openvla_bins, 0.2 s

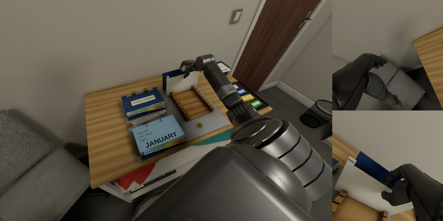R 112 -224 844, -10 45 89, -39 -84 38, 8, tips 15 35 124, 23 58 125, 6 58 125, -10 40 66, -21 39 59. L -465 -39 319, 0 64 77, 62 61 -50, 96, tips 15 12 123, 21 -106 124, 4 -106 125, -13 -107 122, -28 -104 102. Base. Head -38 50. Camera 662, 0 -64 -77

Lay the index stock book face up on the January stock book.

128 128 127 128 128 128 21 128 128 128 128 128 128 128 128 128 128 128 128 128 128 128 128 128 128 128 128 128 255 128 128 128 128 128 128 128 128 128 128 128 128 128 128 128 128 128 128 128 128
